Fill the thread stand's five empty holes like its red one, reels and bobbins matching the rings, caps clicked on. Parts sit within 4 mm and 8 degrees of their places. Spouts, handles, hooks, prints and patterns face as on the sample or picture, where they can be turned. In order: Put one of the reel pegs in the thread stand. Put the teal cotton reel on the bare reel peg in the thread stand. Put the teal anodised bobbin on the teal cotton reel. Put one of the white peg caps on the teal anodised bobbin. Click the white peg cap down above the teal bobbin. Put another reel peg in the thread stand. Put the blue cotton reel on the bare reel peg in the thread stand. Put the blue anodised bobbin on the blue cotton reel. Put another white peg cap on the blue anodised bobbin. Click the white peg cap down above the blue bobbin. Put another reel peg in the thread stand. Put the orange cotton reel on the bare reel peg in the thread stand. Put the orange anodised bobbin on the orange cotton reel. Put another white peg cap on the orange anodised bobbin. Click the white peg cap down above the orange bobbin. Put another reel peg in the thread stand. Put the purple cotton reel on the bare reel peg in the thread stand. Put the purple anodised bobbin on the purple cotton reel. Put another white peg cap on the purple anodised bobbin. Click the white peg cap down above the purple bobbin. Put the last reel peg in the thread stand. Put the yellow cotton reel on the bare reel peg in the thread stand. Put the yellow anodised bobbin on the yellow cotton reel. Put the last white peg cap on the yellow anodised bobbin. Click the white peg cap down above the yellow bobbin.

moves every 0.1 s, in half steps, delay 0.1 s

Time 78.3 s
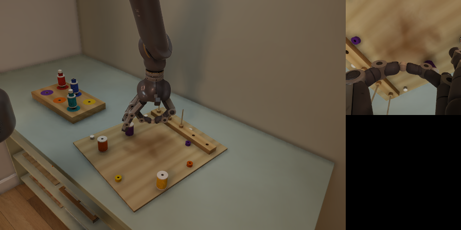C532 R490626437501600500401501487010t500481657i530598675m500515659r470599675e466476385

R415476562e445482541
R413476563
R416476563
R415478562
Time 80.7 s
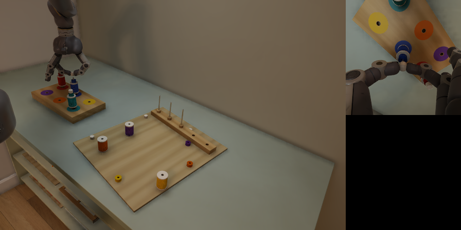C532 R398618505500600500401500487010t500481657i530595676m500515659r470599675e412491426

R502500499
hold
hold
R500508500
R502516499
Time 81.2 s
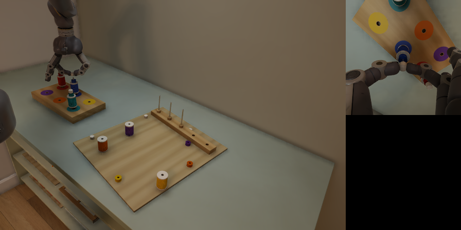C532 R398618505500600500401500487010t500481657i530595676m500515659r470599675e412491426

R502516499
R500512500t500506498i500499500m500489495
R500510500t500502499i500499500m500496498
R499510498t500499500i500501500m500501500
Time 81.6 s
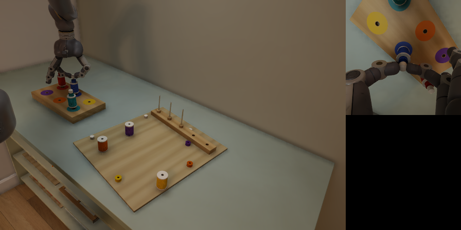C532 R398622505500600500401500487010t500481657i530595676m500515659r470599675e413493427

Rt500498500i500501500m500502500
R500502500t500497500m500503500
R500502500t500496500m500504500
Rt500496500
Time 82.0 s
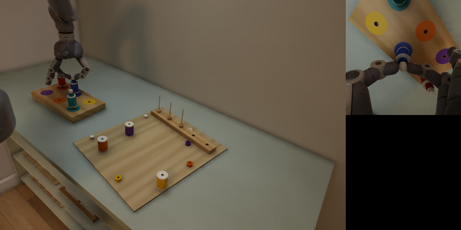C532 R398622505500600500401500487015t500479657i530596676m500517659r470599675e412493427

Rt500498500i500509495m500503500r500508495
R500496500i500517490r500515491
R500486500i500517490r500516490
R500478500t500505501i500521485m500496501r500519486
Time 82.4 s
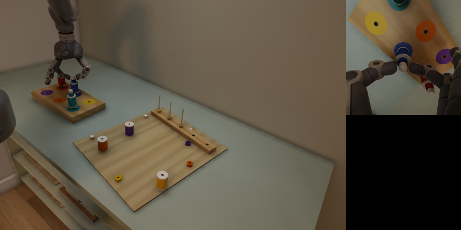C532 R398623505500600500401500487021t500476657i530603672m500521659r470606671e412493427

R499478498
R499484498t500505500i500510492m500495500
R500492500t500504500m500495500
R500498500499500503500t500503500m500495500
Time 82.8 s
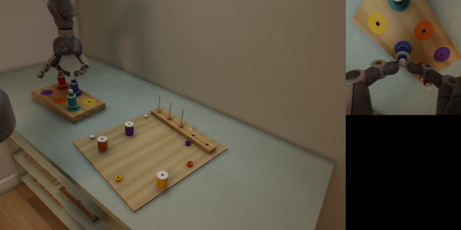C532 R398618504500600500401500487014t500480658i530623658m500517660r470622659e412491426

Rt500503500m500495500
Rt500504500m500495500
R500504500t500504500m500495500
R500506500t500505500m500495500
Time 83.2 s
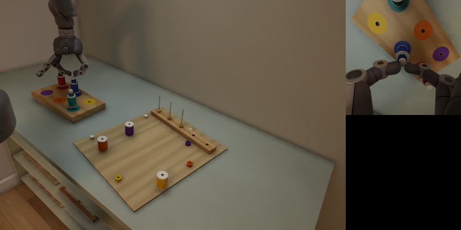C532 R398618504499600500401499487005t500483658i530625657m500511660r470623659e413491426

R500512500t500505500
R502518499t500505500
R501524497t500500499m500497499
R499534498t500502498i500497502m500494497r500499501
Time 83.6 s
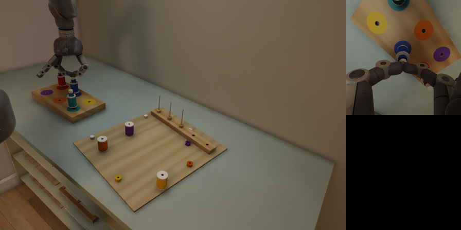C532 R398619505499600501401499487000t500489657i530625657m500508660r470623659e413492427

R501540497t500503498i500493506m500491496r500495504
R502544495i500493506r500491507
Ri500492506r500491507
R500540496497500499500i500492506m500491499r500492506
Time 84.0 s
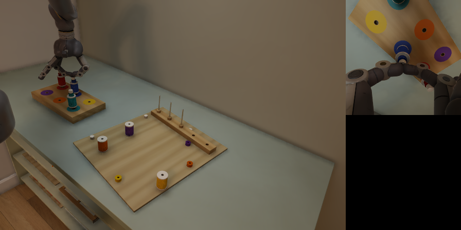C532 R398621505499600501401499487000t500489654i530619662m500507656r470618663e413493427

Ri500492506r500492505
Ri500492505r500492505
R502534495i500492505r500493504
R502500495i500493504r500492504
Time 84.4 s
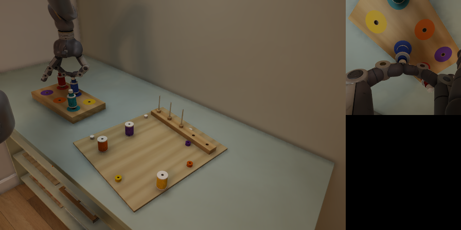C532 R398621505500600502401500487000t500488653i530610669m500507655r470608670e413493427

R503464496i500493504r500493504
R515436494i500494503r500494503
R532426487500498500500r500495502
R563452478498496501500t500501499i500504497m500497498r500504498
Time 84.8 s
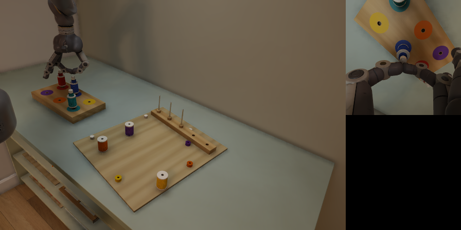C532 R400611504500600501401500487000t500488657i530600674m500506659r470599675e415485423

R586480474498494501500t500495500i500516490m500507500r500517490
R599496469498494501500t500490502i500520487m500513501r500524485
R600500467500494500500i500519487m500513501r500520486
R602504466500492500500t500494501i500512491r500512490
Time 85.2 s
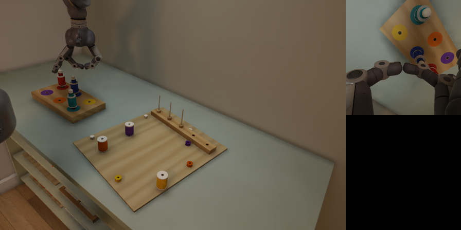C532 R416607499499600500401499483004t500484657i530613666m500512659r470613667e423480418

R600506467499492498500t500497500
R600506467499494498500m500501500r500503497
R600504467500494500500r500503497
R602504466498494501500r500503497
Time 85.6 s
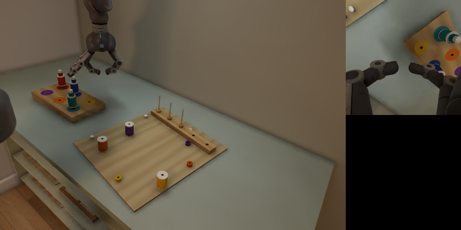C532 R438608491500600500403500477018t500478658i530624658m500520660r470621660e435479413

R601504468497494499500i500502498r500503497
R599504469499492498500r500503497
R598504468500492500500r500503497
R602504466500494500500
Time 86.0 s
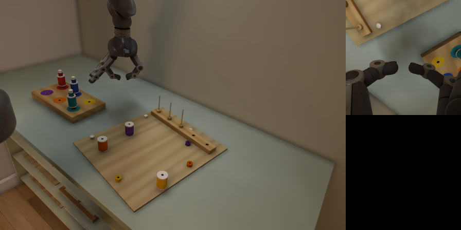C532 R460609484500600499404499472019t500478658i530623659m500520660r470620661e446480407

R602506466499494498500r500503497
R600506467499494498500r500503497
R598504468500494500500r500506494
R600504467500492500500
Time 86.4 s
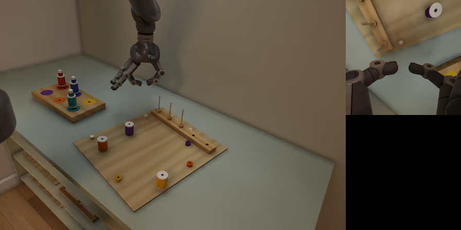C532 R483610476500600499406500467019t500478658i530623659m500520660r470618663e456483401

R598508468499494498500
R582522474499496498500
R562534480
R535536488500498500500
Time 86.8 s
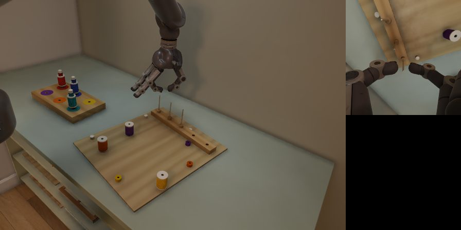C532 R503612469500600498407499463019t500478658i530623659m500520660r470619662e465489397

R515528494
R502514499
R498504501
hold
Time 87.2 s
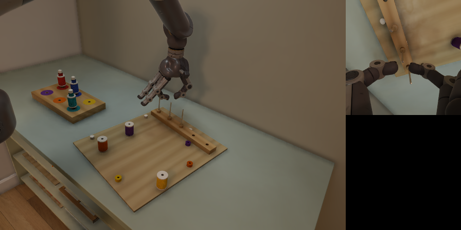C532 R508618467500600498408499462019t500478658i530623659m500520660r470619662e468494397

hold
R499524503502500499500
R499552503504500498500
R499578503
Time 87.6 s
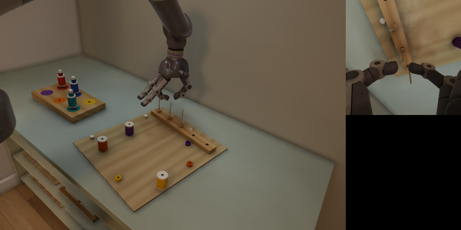C532 R508620468500600499408500462019t500478658i530623659m500520660r470619662e469495398

R501588502t500504500i500502498m500496500
R500572500t500505500m500495500
R500544500502500499500m500495500
R500520500t500504500m500495500
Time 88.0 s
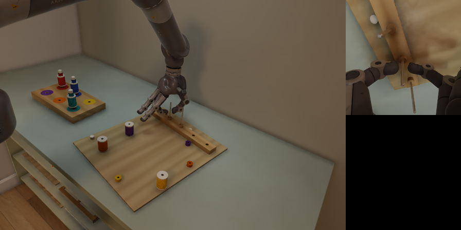C532 R508637468500600499408500462014t500480658i530622659m500517660r470619662e471506401

Rt500503500m500495500
Rt500503500m500495500
Rt500504500m500495500
Rt500504500m500495500
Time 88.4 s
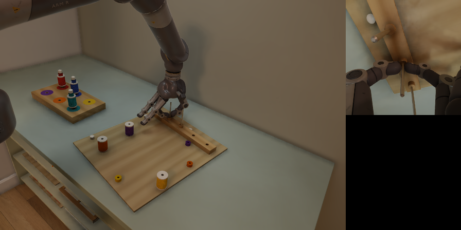C532 R508640468501600500408501462004t500484658i530622659m500512660r470619662e471508401

Rt500500499i500502498m500498499r500505495
R500498500t500502497i500499500m500495496r500503498
R500486500t500504496i500495504m500492494r500498501
R500472500t500504497i500493506m500493495r500494504
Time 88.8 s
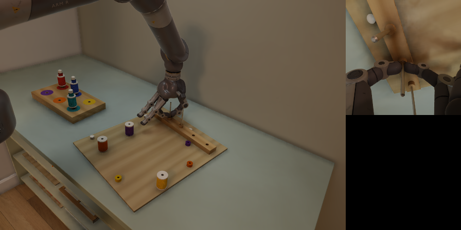C532 R508640468501600500408501462002t500485658i530621661m500510660r470619662e471508401

R499458498t500505498i500494505m500493496r500492506
R493450499i500495503m500493497r500492505
R471438504i500496503r500492505
R444430510i500498501r500492505e466432500
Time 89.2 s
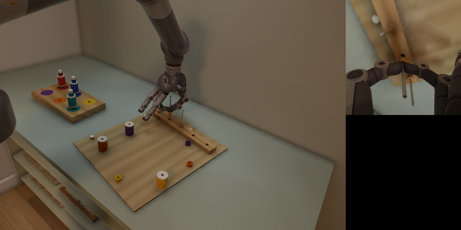C532 R508631468501600500408501462000t500486657i530611668m500509659r470612667e470501399

R419442514t500504498i500501499r500492505e458434507
R404462515m500492496r500492505e456446510
R398476516i500497502r500493504e453456514
R396482517i500495503e454464516
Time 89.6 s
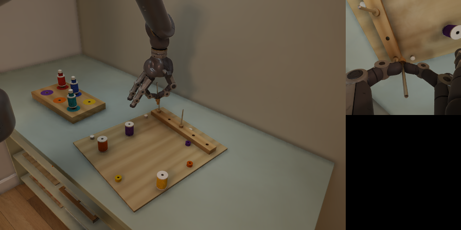C532 R491619471501600501407501462000t500486657i530608670m500510660r470602673e462487400

R393484517e454468516
R393484517e452470517
R396484517499500503500e450474518
R396484517i500498501r500499500
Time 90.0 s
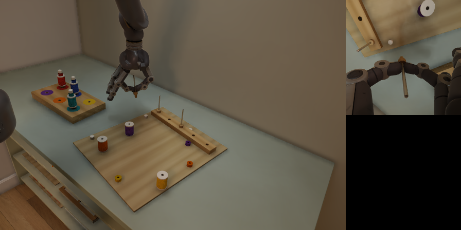C532 R468616475501600500407501462000t500486657i530603673m500510660r470598675e451479404

R395484516
R395484516
R396482517i500498501r500498501
R393484517
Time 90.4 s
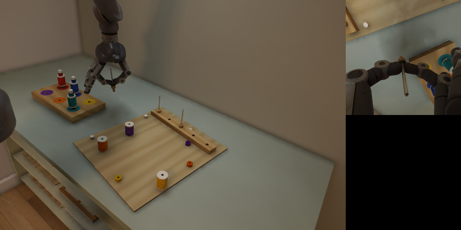C532 R445612479500600500407500462000t500486657i530602674m500510660r470597676e439474407

R394484518
R394486518
R395494516
R395502516
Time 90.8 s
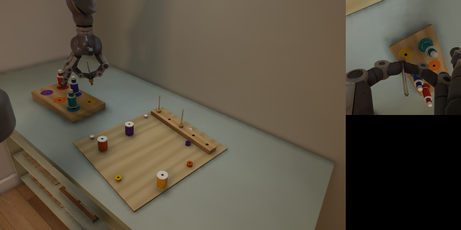C532 R422609483500600500407500462000t500486657i530600674m500509660r470595676e428472411

R396512517
R399526516
R410548514
R425566513
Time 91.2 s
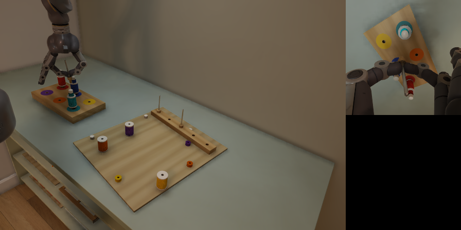C532 R399611486500600500407500462000t500486657i530600674m500509660r470595677e416475416

R449576507
R473574505
R489556501
R497534499
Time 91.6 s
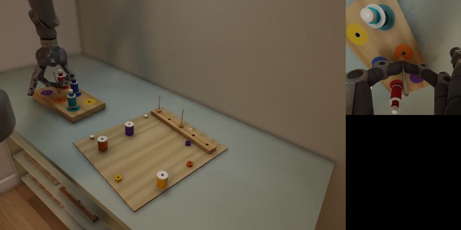C532 R387627488500600499407500462000t500486657i530600674m500509660r470595677e409486424

R500514500
hold
hold
R502500499
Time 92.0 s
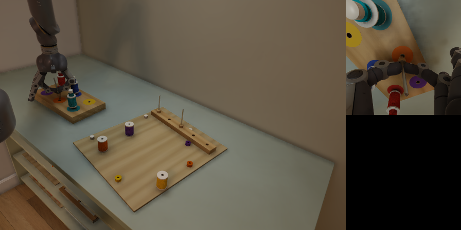C532 R386632489500600500407500462000t500486657i530600674m500509660r470595677e408489426

R502502499501500502500
R502504499499500507500
R502508499498500513500
R502510499498500513500
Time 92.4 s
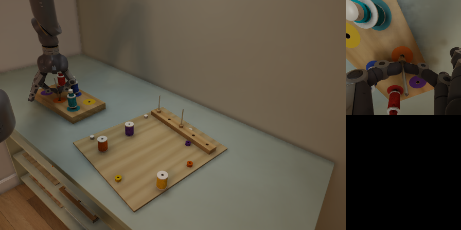C532 R386632488497600500408497462000t500486657i530600674m500509660r470595677e410490426

R502512499
R500512500
R500510500
R500512500
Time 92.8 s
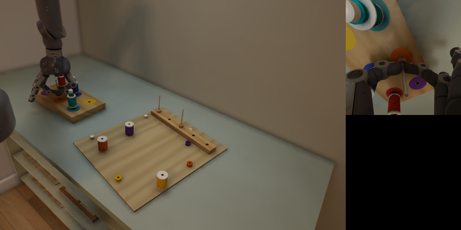C532 R386635488492600499408492462000t500486657i530600674m500509659r470595677e415493427

R502516499
R501518497
R501516497
R501518497t500503500i500498500m500492496
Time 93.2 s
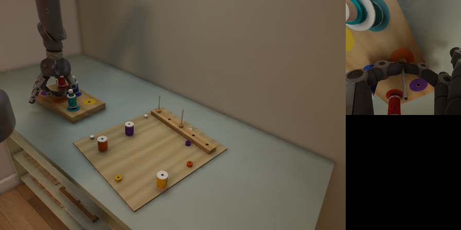C532 R386636489492600499408492462000t500486656i530600674m500509659r470595677e415494427

R499520498
R499522498i500498501
R501522497i500496502
R501522497
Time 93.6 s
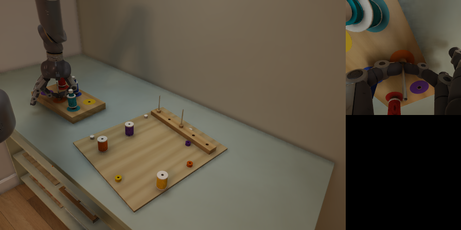C532 R386639489492600499408493462000t500486656i530598675m500509659r470595677e415496428

R499522498
R499522498
R501522497
hold
hold
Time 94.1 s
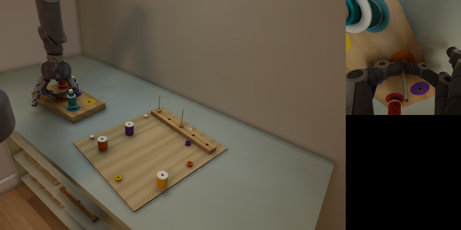C532 R386640489493600500408493462000t500487655i530595677m500510658r470595677e414497428

R498516496t500502500m500494499
R498510496t500501500m500498500
R499500498t500499500m500501500
R501492497t500498500m500502500
R501490497t500497500m500503500
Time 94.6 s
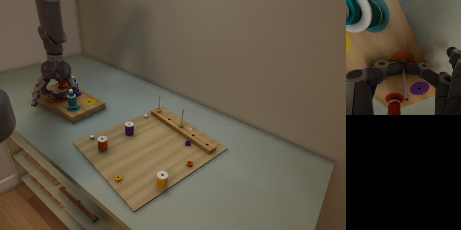C532 R386639489492600499408493462002t500486655i530595677m500511658r470595677e414496428

Rt500497500m500503500
Rt500497500
Ri500510495m500503500r500510495
R500498500t500498501i500517491m500503501r500517491
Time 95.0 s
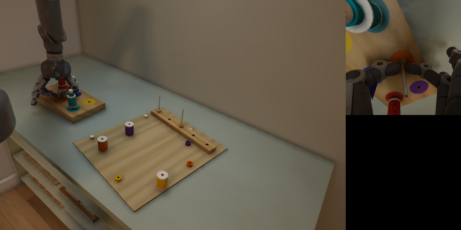C532 R386638488492600499408492462009t500482655i530595676m500514658r470595676e415495428

R500480500t500498502i500519489m500503501r500522486
R500458500t500498502i500516489r500518487
R500428500i500512490m500502501
R501408497i500510492r500508494
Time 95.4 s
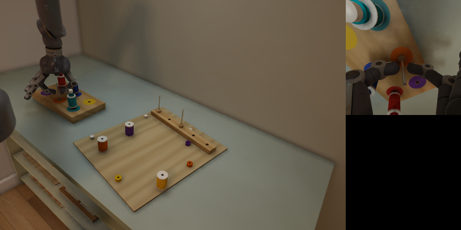C532 R386632488492600499408493462013t500481657i530616664m500517659r470618662e415492426

R510410490i500507494r500505496
R522428477498504501500t500495501m500504501
R542458455498508501500t500487500m500512500
R562484433499512498500t500486500m500513500
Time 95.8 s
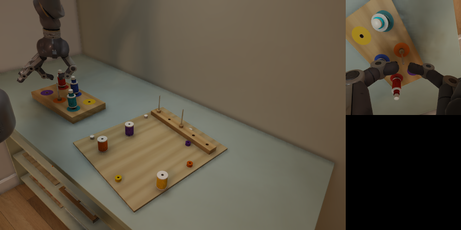C532 R389614485492600500407492464018t500478658i530624657m500520660r470625657e417478418

R572502423499514498500
R574512422499514498500
R574516422499514498500e520470466
R573516420498516496500e517472468
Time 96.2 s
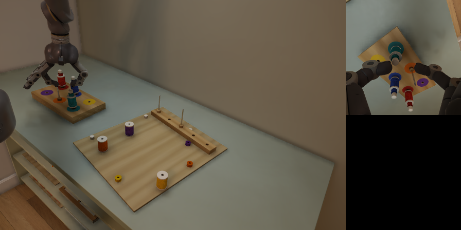C532 R405615468493600500404494474042t500466657i530624657m500531660r470625657e424469409

R573514420498516496500t500500501
R574514422500514496500
R574514422500514496500
R571514421498514496500
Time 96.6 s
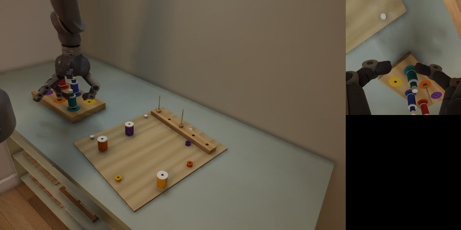C532 R421618450496600501401496485043t500466658i530624657m500532660r470625657e429463402

R573514420498514496500
R574514422498514496500
R573516420498514496500
R570518424499514498500
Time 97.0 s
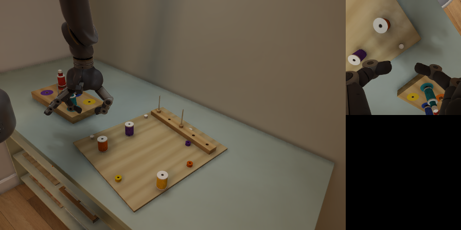C532 R437621433498600501400498496043t500466658i530624657m500532660r470625657e435461396

R561528436499512498500
R548540449499508498500
R526540472499504498500
R509530491
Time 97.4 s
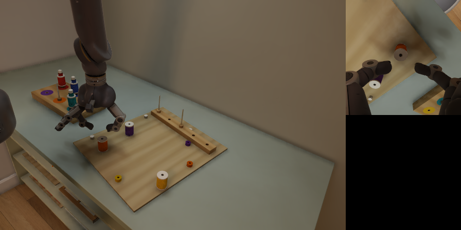C532 R449628419499600500400499504043t500466658i530624657m500532660r470625657e443463393

R501514497
R500504500
hold
R500500500
